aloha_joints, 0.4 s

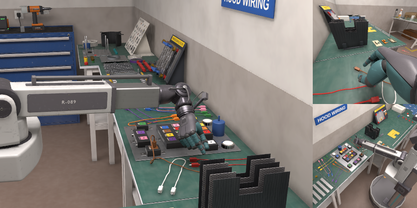R joints -15 85 146 -49 -92 150, 708 -4 83, 51 -30 -80, -52 -86 0, 12, tips 15 26 122, 15 69 123, 6 36 87, -9 32 78, -18 32 70. Torso joints 593. Base. Camera 361 -1213 678, 14 94 -33, 99 -15 0
[-0.255, 1.479, 0.146, -0.860, -1.608, 2.615, 0.13, 0.015, 0.026, 0.122, 0.015, 0.069, 0.123, 0.006, 0.036, 0.087, -0.009, 0.032, 0.078, -0.018, 0.032, 0.070, 0.593, 0.000, 0.000, 0.000]

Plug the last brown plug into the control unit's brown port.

[-0.235, 1.417, 0.168, -0.894, -1.608, 2.744, 0.13, 0.015, 0.026, 0.122, 0.014, 0.069, 0.123, 0.006, 0.037, 0.087, -0.009, 0.032, 0.078, -0.018, 0.032, 0.070, 0.593, 0.000, 0.000, 0.000]
